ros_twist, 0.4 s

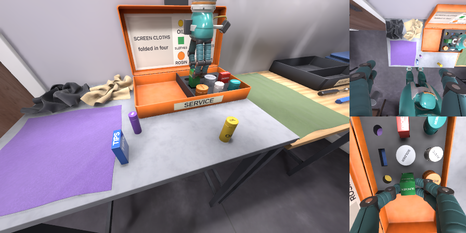R 550 -190 80, 1 0 -100, -100 -1 -1, 25, tips 0 -21 146, 12 21 147, -12 21 146. L 483 147 469, 0 0 -100, 0 -100 0, 126, tips 0 75 145, 12 -74 147, -12 -74 147. Base. Head -15 42. Camera 189 -22 227, 72 -19 -67, -26 -97 0

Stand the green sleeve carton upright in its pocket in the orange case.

right_twist: {linear: {x: 0.001, y: -0.001, z: -0.021}, angular: {x: 0.00, y: 0.00, z: -0.01}}
right_gripper: {position: 0.011}
right_thumb: {thumb_x: 0.000, thumb_y: 0.000, thumb_z: 0.000}
right_index: {index_x: 0.000, index_y: 0.000, index_z: 0.000}
right_middle: {middle_x: 0.000, middle_y: 0.000, middle_z: 0.000}
left_twist: {linear: {x: 0.000, y: 0.000, z: 0.000}, angular: {x: 0.00, y: 0.00, z: 0.00}}
left_gripper: {position: 0.126}
left_thumb: {thumb_x: 0.000, thumb_y: 0.000, thumb_z: 0.000}
left_index: {index_x: 0.000, index_y: 0.000, index_z: 0.000}
left_middle: {middle_x: 0.000, middle_y: 0.000, middle_z: 0.000}
cmd_vel: {linear: {x: 0.000, y: 0.000}, angular: {z: 0.000}}
head: {pan: 0.00, tilt: 0.00}
